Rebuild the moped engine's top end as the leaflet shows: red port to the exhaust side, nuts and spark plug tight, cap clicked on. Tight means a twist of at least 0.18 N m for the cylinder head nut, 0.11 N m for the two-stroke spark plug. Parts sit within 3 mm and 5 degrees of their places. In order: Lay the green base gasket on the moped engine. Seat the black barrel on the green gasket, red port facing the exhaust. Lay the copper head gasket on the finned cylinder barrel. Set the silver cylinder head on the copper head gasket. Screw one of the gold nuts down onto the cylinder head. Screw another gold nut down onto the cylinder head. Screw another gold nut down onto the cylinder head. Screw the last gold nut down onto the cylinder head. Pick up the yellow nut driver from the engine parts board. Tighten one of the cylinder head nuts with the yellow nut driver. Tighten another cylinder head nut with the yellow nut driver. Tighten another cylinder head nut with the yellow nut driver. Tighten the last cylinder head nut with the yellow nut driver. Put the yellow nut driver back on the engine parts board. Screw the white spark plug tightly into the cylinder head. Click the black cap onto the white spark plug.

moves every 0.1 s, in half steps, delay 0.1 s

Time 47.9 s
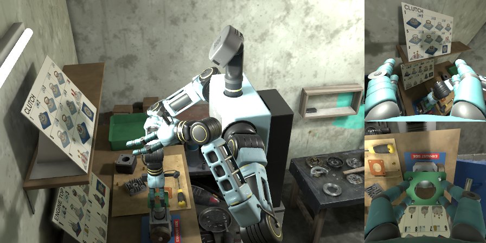C533 R467773528500600500506500400059t519463631i519537631m481537631r481463631e468724605 L465666490418533547541477588111t519566631i519434631m481434631r481566631e546705428

R503558504
R503560504
R501558504
R502552502
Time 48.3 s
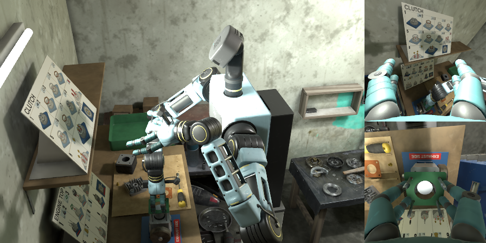C533 R467782528500600500506500400059t519463631i519537631m481537631r481463631e470727605 L465666490418533547541477588111t519566631i519434631m481434631r481566631e546705428

R502542502
R502528502
hold
hold
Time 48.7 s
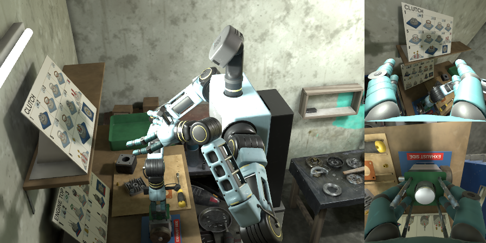C533 R467789528500600500506500400059t519463631i519537631m481537631r481463631e471729605 L465666490418533547541477588111t519566631i519434631m481434631r481566631e546705428

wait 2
Rt500510499i500483498m500483498r500516498
Rt500502500i500494500m500494500r500506500
Rt500493500i500505500m500506500r500494500
Rt500490500i500510500m500510500r500490500
Rt500489500i500511500m500511500r500489500
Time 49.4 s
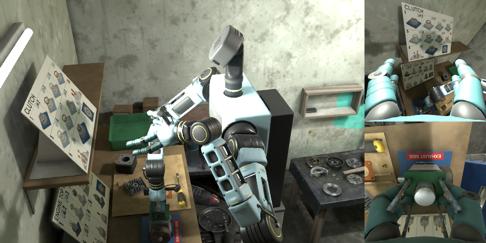C533 R467789528500600500506500400062t519460631i519538631m481538631r481461631e471729605 L465666490418533547541477588111t519566631i519434631m481434631r481566631e546705428

Rt500494500i500507500m500507500r500491500
Rt500499500r500497500
Rm500501500
R503484504r500501500
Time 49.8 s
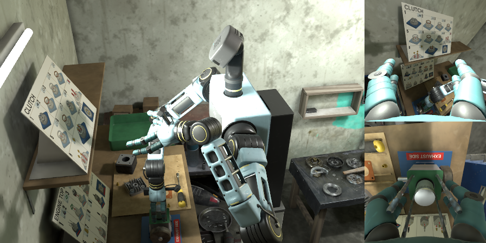C533 R467789528500600500506500400079t519452631i519547631m481547631r481452631e471729605 L465666490418533547541477588111t519566631i519434631m481434631r481566631e546705428

R501460504
R500430502
R500406502
R502396502
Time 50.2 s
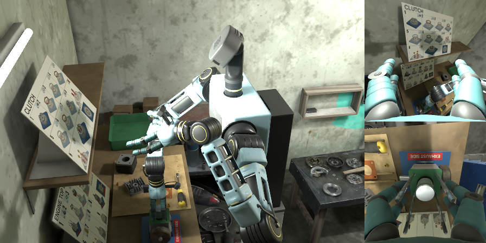C533 R466785528500600500506500400078t519453631i519547631m481547631r481452631e470728605 L465666490418533547541477588111t519566631i519434631m481434631r481566631e546705428

R502396502
R502416502
R502448502
hold
